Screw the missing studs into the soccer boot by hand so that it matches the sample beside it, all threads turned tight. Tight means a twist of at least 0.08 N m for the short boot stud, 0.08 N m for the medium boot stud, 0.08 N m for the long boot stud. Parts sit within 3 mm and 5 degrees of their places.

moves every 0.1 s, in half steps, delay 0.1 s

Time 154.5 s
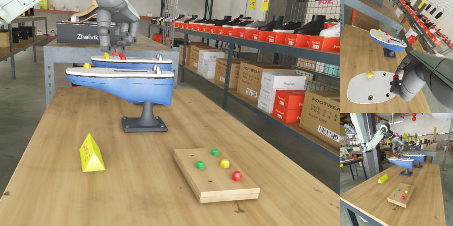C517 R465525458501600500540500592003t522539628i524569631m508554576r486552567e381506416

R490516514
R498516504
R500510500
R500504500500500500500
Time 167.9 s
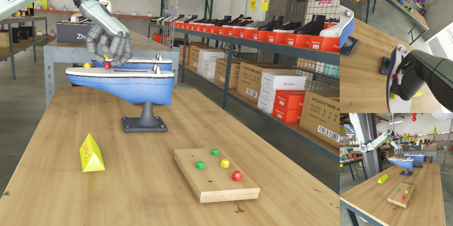C517 R459533461486599500599514493006t523539628i524574631m508554577r486552568e371507417

R502500502502430500500t499500500i500500499m500499508r500497507
R502500502502430500500m500499509r500497508
R502498502500430500500m500500507r500499506
R502498502500428500500m500500503r500500504
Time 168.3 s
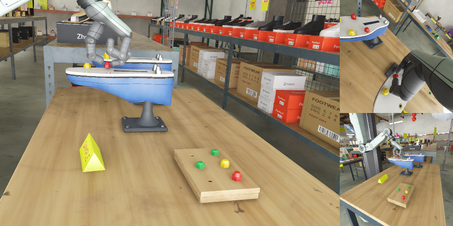C517 R460533461487599493588514546008t523537628i524576631m508553584r486549575e371507416

R502500502500424500500m500500503r500500503
R502500502502422500500
R500500502502420502500
R500500502500422502500
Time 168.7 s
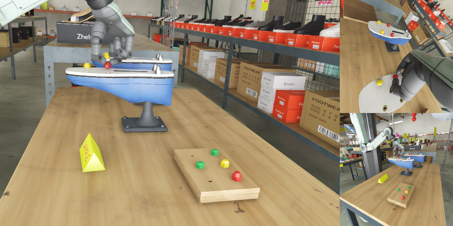C517 R460533462494599487548514587008t522537628i524576630m508552589r487549579e378506418

R500500502500452500500
R500500500500484500500
hold
hold
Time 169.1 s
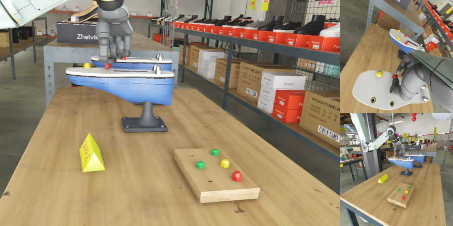C517 R461533462499599486512514598008t522537628i524576630m508552589r487549580e386505419

hold
hold
R500504500500502502500t500502500i501497500
R500506500t500504500i501495500
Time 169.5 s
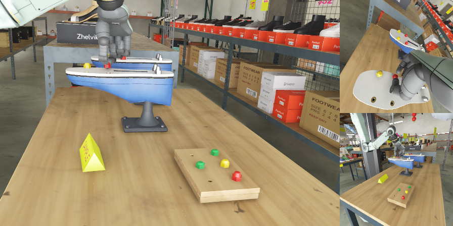C517 R461533462499599486513514598008t522537628i524576630m508552589r487549580e386505419

R500504500498502500500
R500502500498510500500i500495500
R500500498500540500500t500502500i499500500
R500500496500570500500t500501499i500497499m500500499r500500499
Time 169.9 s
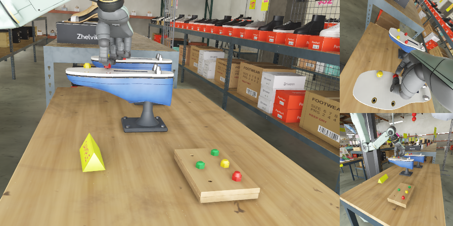C517 R461534462497599485516515598002t522540629i524571631m508552589r487549580e385505419

R498500496500580498500t500505497i501493496m500500496r500500496
R498500496500578498500t501508495i502490494
R498500496500576498500m500500496r500500496
R498500498498572498500t501509496i502488495m500500496r500500497
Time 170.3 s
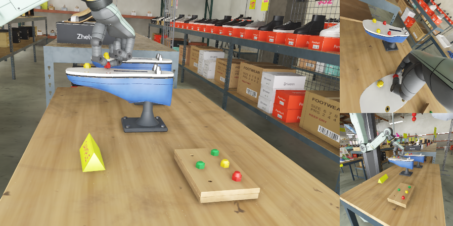C517 R460534461490599489566515573002t522541628i524572631m508552586r487549576e375507417

R496500498498570500500i502488495m500500496r500500497
R496500498500570500500m500500496r500501497
R496500498500570500500m500500496r500501497
R496500498498570500500
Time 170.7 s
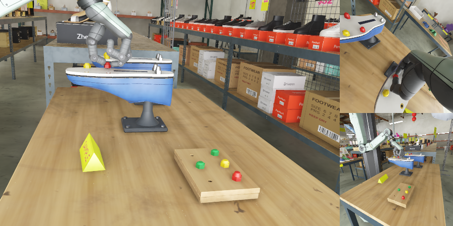C517 R460534461486599496595515527002t523541629i524571631m508553581r487549572e370507416

R494502500498572500500i502489494m500500497r500501497
R494502500498574500500
R494502500498576500500m500501498r500501498
R496500502498572500500
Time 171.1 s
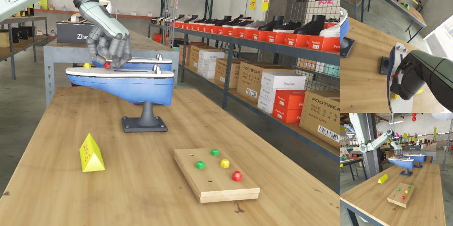C517 R459534461486599504595514473002t523541629i524571631m508553577r486550569e372507418

R496500502500544500500
R498500502500516500500
hold
hold
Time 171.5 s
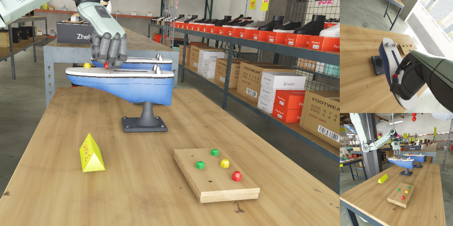C517 R459534461489599508580513441002t523541629i524571631m508554576r486551568e376506422

R500498502500496502500t500507497i502491496r500501499
R500496502500490502500t500502499i501497499r500501500
R500494502500464502500t500499500i500501500r500499500
R502496502500434500500r500499501
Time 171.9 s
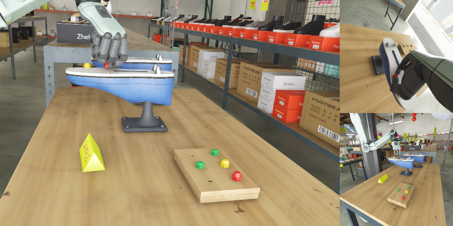C517 R459534461488599507581514443002t523541629i524571632m508554576r486552568e376506422

R502498500500422500500t500498500
R502500500502424500500t500498500i500502500
R502500502502426500500t500496500i499503500
R502502502502428500500t500498500i499504500
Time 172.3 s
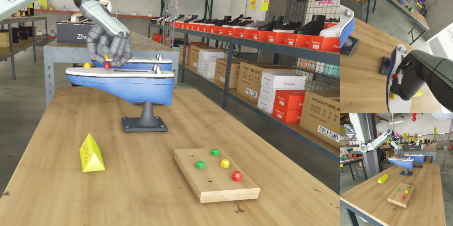C517 R459533461485599500599515493005t523539629i524573632m508554576r486551568e371507417

R502500502502430500500m500500502r500500501
R502500502502430500500i500501499m500499507r500498506
R502500502500428500500t499500500m500498509r500498507
R500500502500428500500m500499509r500498507
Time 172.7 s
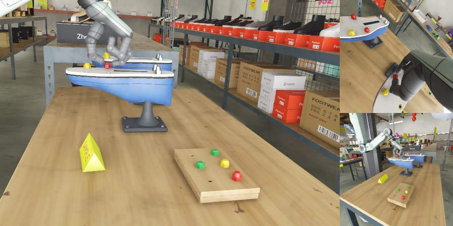C517 R460533461487599493587515546008t523537628i523576631m508553579r487550570e371507416

R500500502502426500500m500500506r500500505
R502500502502422500500m500500503r500500504
R500500502500418502500m500501502
R500500502500420502500
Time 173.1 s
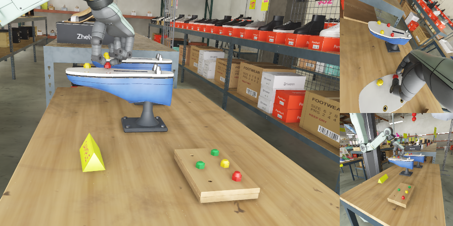C517 R460533462494599488548514587008t522537629i523576631m508552588r487548578e378506418

R500500500500450502500
hold
hold
R498498500500500500500
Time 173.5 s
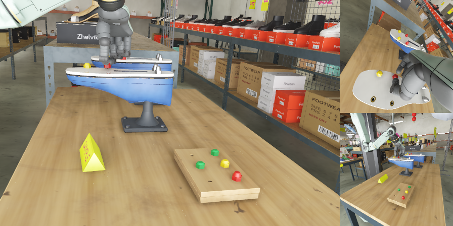C517 R461533462498599486511514598008t522537629i523576631m508553589r487548580e386505419

hold
Rt500501500i500498500
R502504500500502500500t500504500i501495500
R500506500i501495500
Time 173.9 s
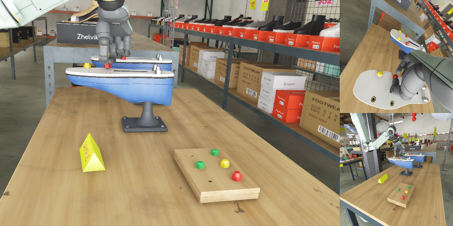C517 R460533462498599486511514598008t522537628i523576631m508553589r487548580e387505419

R500504500500504500500i501495500
R500500500500510500500t500502500i500495500
R500500498500538498500t500499499i500498499
R500502496500570498500t501503497i501495496m500500497r500500498
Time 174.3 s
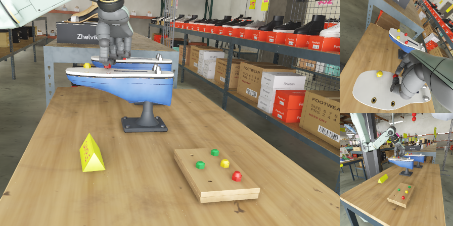C517 R461534462497599486515514598002t522541629i524571632m508553589r487548580e386505419

R500502496500580500500t501508496i502492495m500500496r500500496
R498500496500580500500t501509496i502491495
R498500496500578498500t501510496i502489495m500500496r500500496
R496500498500574498500m500500496r500500497
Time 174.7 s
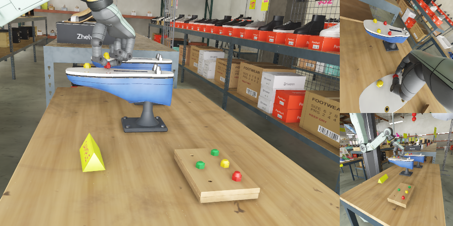C517 R461534461490599489566514574002t523541628i525571631m508553586r487548576e375507417

R496500498500570500500m500500496r500500497
R496500498500570500500m500500496r500501497
R496500500498570500500
R496500500498570500500m500500497r500501497
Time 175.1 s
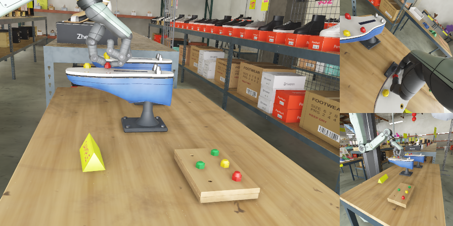C517 R460534461487599496595514528002t523541628i525571631m508553581r487549572e369507416

R496500500500572500500m500500497r500501497
R496500500500576500500
R496500502498578500500m500501498r500501498
R496500502498574502500
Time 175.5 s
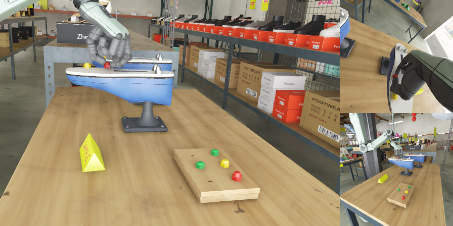C517 R460534461487599504595514473002t523541628i525571631m508553577r486550569e371507418

R496500502500546502500
R498500502
hold
R498500502500500500500
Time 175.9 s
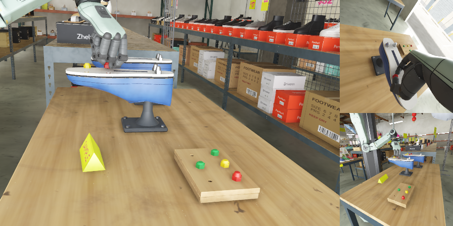C517 R459534461489599508580514441002t523541628i525571631m508554576r486551567e376506422

hold
hold
R500498502t500507497i501491496r500501500
R500496502500492502500t500502499i500497499r500501500
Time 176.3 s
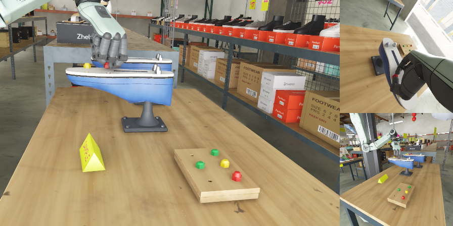C517 R459534461489599508580514441002t523541628i525571631m508554576r486551567e376506422

R500496502500462502500t500499500i500501500r500499500
R502496502500434500500r500499500
R502498500500424500500t500498500i500501500
R502500500500424500500i500501500
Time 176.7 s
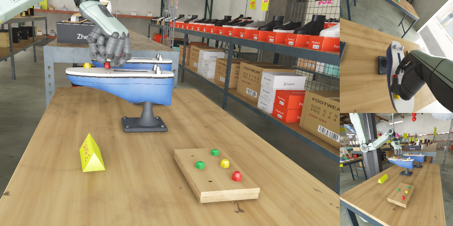C517 R459533461486599504595514472004t523540628i524572631m508554576r486551567e373507419

R502500502502426498500t500496500i500504500
R502500502502428498500t500498500
R500500502500430500500i500503499m500499506r500499505
R500500502500430500500i499501499m500500507r500499506
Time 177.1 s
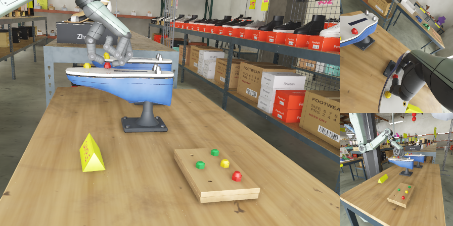C517 R460533461487599496595514527008t523537628i524576631m508554576r486551568e370507416

R502500502502430500500m500500507r500500508
R502500502500428500500m500500507r500499507
R502500502500426502500t499500500m500499506r500499505
R500500502500422502500m500500503r500499503
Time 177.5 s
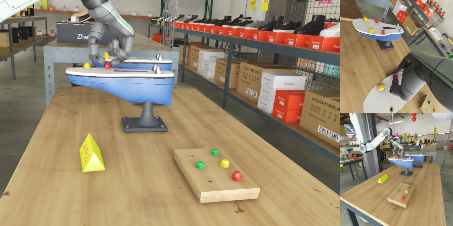C517 R460533461491599489566514573008t523537629i523576631m508553586r487549577e373507417

R500500502500418500500m500500502
R500500502500422500500i500499500r500500501
R500500500500452502500
R500500500500484502500m500500501
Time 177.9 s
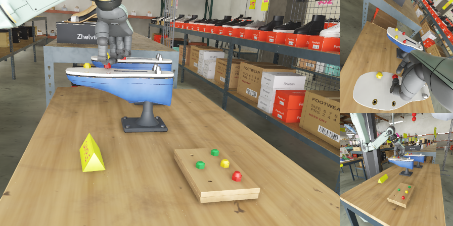C517 R461533462499599486515514598008t522537629i523576631m508553589r487549579e384505419

hold
hold
hold
R500504498t500501500i500498500
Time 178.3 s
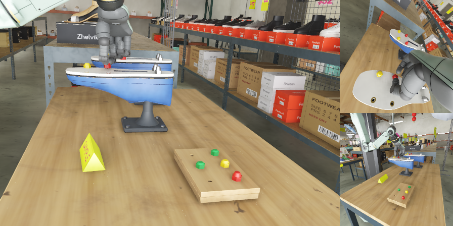C517 R461533462499599486512514598008t522537629i524576631m508553589r487549580e386505419

R500506498500502500500t500504500i500495500
R500504498500504500500
R500500500500510500500i500495500
R500500498500538500500t500502500i500499500
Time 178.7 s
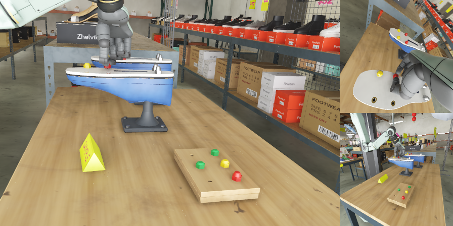C517 R461534462498599486515514598003t522540629i524572631m508553589r487549580e385505419

R500500496500568500500t500498500i500499499
R498500496500580500500t501502498i501496497m500500499r500500499
R498500496500580500500t501505497i502491496m500499496r500500496
R500500496500576498500t501509496i502489495
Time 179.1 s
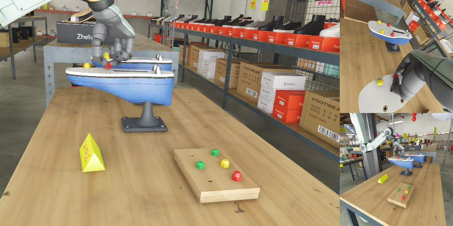C517 R460534461491599489560515579003t522540628i524572631m508553589r487549579e377506418

R498500496500574498500m500500496r500500496
R496500496500572500500t501510495i502489494m500500496r500500497
R496500496498570500500i502488494m500500496r500500497
R496500498498570500500m500500496r500501497
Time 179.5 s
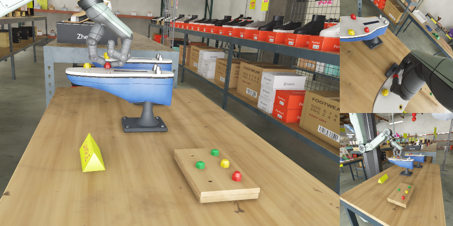C517 R460534461486599496593514534003t523540628i524572631m508552583r487549574e370507416

R496500498498570500500m500500496r500501497
R496500498500572500500
R496500498500574500500m500500497r500501497
R494500500498576500500
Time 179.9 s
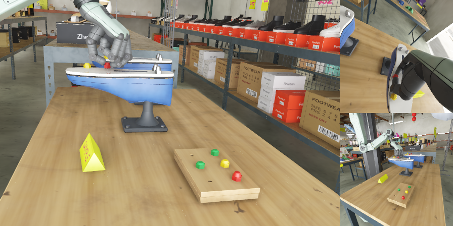C517 R460534461486599503597514480003t523540628i524571631m508552579r487550570e371507417

R494500500498572500500m500501498r500501498
R496500500500546500500
hold
hold
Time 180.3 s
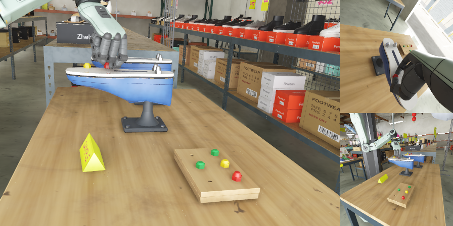C517 R459534461489599508580514441003t523540628i524571631m508553576r487551568e376506422

hold
R498498500t499505498i501494497
R498496500500492502500t499500500i500499500
R500494500500464502500t500499500i500501500
R502496500500436500500
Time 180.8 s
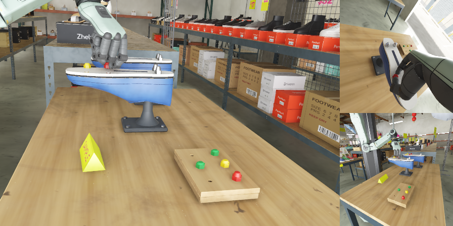C517 R459534461488599508581514443003t523540629i524572632m508553576r487551568e376506422

R500498500500426498500t501498500i500502500
R502500500502426500500t500496500i500504499m500499504r500499504
R504500502502428500500t499498500m500500507r500499506
R504500502502432500500m500500507r500499506
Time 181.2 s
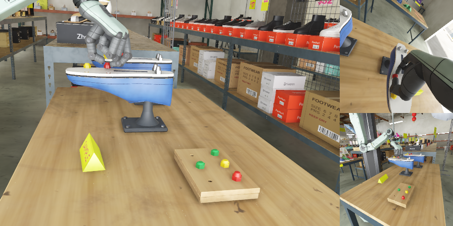C517 R459533461485599501598515490006t524538628i524574631m508553577r487551569e371507417

R502500502502434498500m500500507r500499506
R502498502502434498500m500500506r500499505
R500498502500434500500r500499504
R502500502500432500500
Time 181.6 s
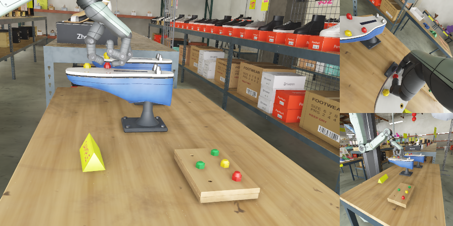C517 R460533461487599494590514541008t523537628i524576630m508552587r487549577e370507416

R502502502500430500500m500500501
R500500502500428502500
R500498502502424502500
R500500502502422500500
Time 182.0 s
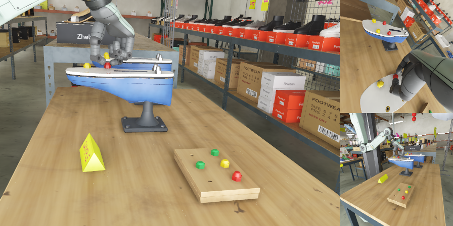C517 R460533461492599488556515582008t523537628i524576631m508552589r487548579e377506417

R500500502500420500500
R500500502500422502500
R500500502500450502500
hold
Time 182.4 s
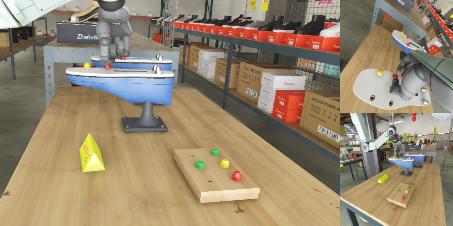C517 R461533462500599486499514599008t523537628i524576631m508552589r487548579e389504420

hold
hold
R500502500t500501500i500498500
R500504500500502500500t500504500i500495500
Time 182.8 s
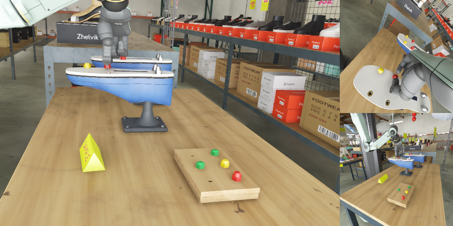C517 R460533462501599486491514599008t523537628i524576631m508552589r487548579e390504420

R500504500500504500500
R500502498500510500500i501495500
R500500498500538500500t500502500i501495500
R500500496498568500500t500499499i500498499
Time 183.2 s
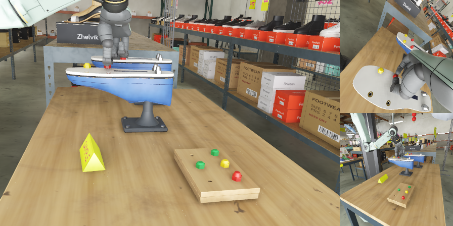C517 R461534462500599486496514599002t523540629i524572631m508552589r487548579e389504420

R500500496498580500500t500503498i500495497m500500498r500500498
R498502496500582498500t501507496i502491495m500500496r500500496
R498500496500578498500t501508496i502490495
R498500496500574498500t501510496i502489495m500500496r500500496
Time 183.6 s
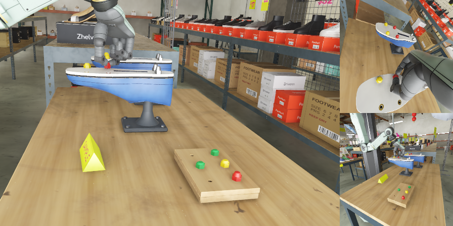C517 R460534462493599488549515586003t522540628i524571631m508553587r487548577e378506418

R496500496500570498500m500500496r500500497
R496500496500568500500m500500496r500500497
R496500496498568500500m500500496r500501497
R496502498498568500500i502488494m500500496r500501497
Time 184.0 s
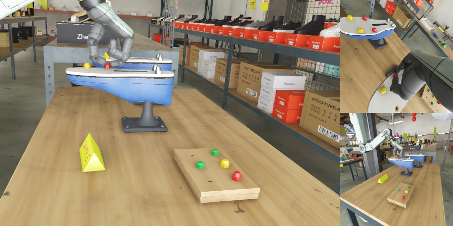C517 R460534461487599494587514548002t523541628i524571631m508553582r487548573e371507416

R496502498500568498500
R496502498500568498500m500501497r500501497
R496502498498568500500
R496502500498570502500
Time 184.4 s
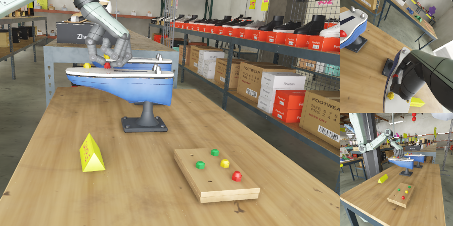C517 R460534461487599501599513498002t524541628i524571631m508553578r487550569e369507416

R494502500500574502500m500501499r500502499
R494502500500570500500
R496500500498544500500
hold
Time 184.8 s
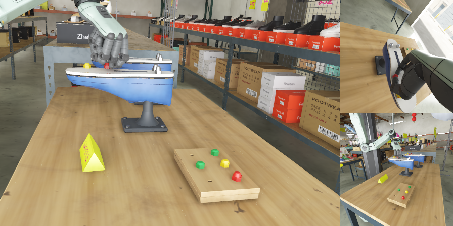C517 R459534461489599508583514447003t524541628i524571631m508554576r487552567e375506421

hold
R498498500t500507497i502491496
R498496500500492500500t500502499i501497499
R500496500500462500500t500499500i500501500
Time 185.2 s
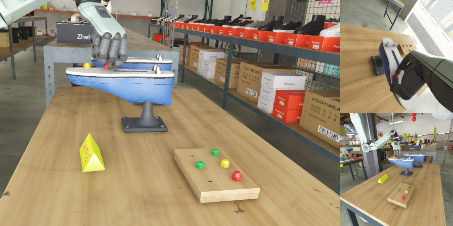C517 R459534461489599508580513441003t524541629i524571632m508554576r487552567e376506422

R502496500500432502500
R502498500500424500500t500498500
R502500502502424500500t500498500i500501500
R502500502502426500500t500496500i499504500m500500501r500500501
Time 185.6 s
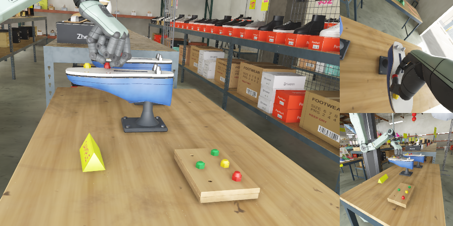C517 R459533461486599502597514478004t524540629i524572632m508554576r487552567e372507418

R502500502502430500500t500498500i499504499
R502500502500430500500i500504499m500499502r500499502
R502500502500430500500t499500500i500501499m500499506r500498505
R502500502502430500500m500500507r500497508
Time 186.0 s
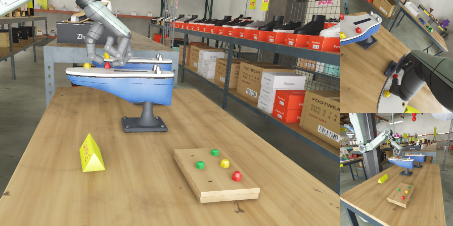C517 R460533461486599494593515533009t524537629i523577631m508554577r487552568e370507416

R502500502502428500500i500499500m500500507r500498508
R500500502500426500500m500499506r500499506
R500498502500424500500i500499500m500499505
R500500502500420502500r500500502
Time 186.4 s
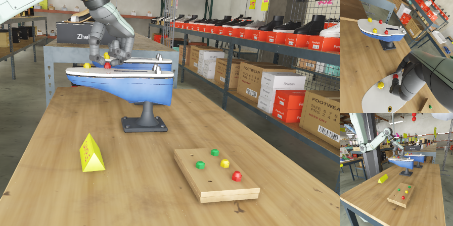C517 R460533461492599488561514578008t523537628i523576631m508553586r487549578e375507417

R500500502500422502500m500500502
R500500500500450500500
hold
R500498500500498502500
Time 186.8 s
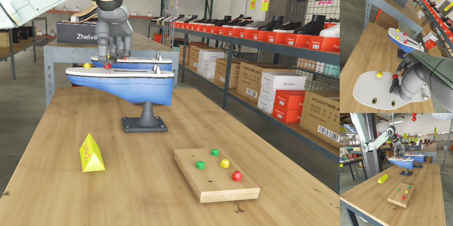C517 R461533462499599486514514598008t523537628i524576631m508552589r487549579e385505419

hold
R500500500
hold
hold
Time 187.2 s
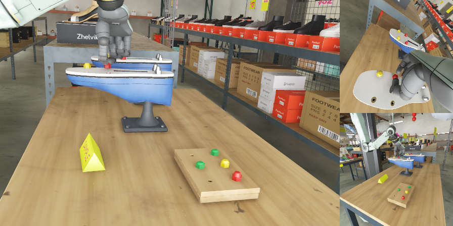C517 R460533462498599486513514598008t523537628i524576631m508552589r487549580e386505419

R500504500500502500500t500502500i501496500
R500506500t500504500i501495500
R500504500500502500500i501495500
R500502500500510498500i500495500
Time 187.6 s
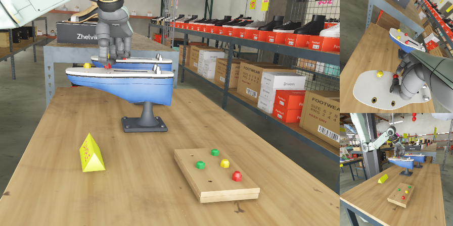C517 R460534462498599486514514598005t523539629i524573631m508552589r487549580e386505419

R500500498500540498500t500502500i499500500
R500500496500568500500t500501499i500497498m500500499r500500499
R500500496500578500500t500505497i501493496m500500496r500500496
R498500496500578500500t501508495i502489494
